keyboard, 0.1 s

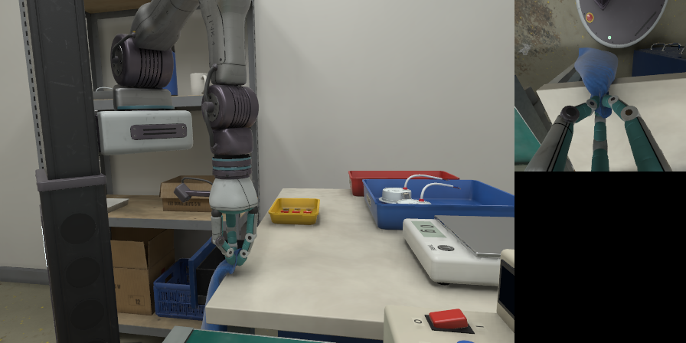R -41 206 512, -1 100 1, 73 0 69, 0, tips 0 -5 124, 6 4 125, -5 3 127. Camera 987, 0 14 99, 100 3 0

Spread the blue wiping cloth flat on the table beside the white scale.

> d14 f1 s2 z57
